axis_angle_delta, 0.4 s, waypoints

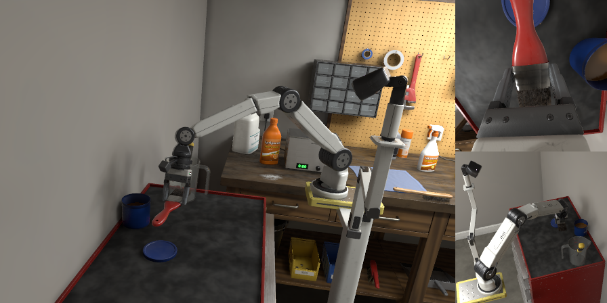R 620 323 115, 4 34 -94, 99 -12 0, 50. Camera 399 1307 617, 7 -94 -32, -99 -11 8

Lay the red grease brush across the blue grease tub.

position: 8.7 -5.0 1.4; rotation: 0.00 -0.03 -1.00 16.1; gripper: 4.0
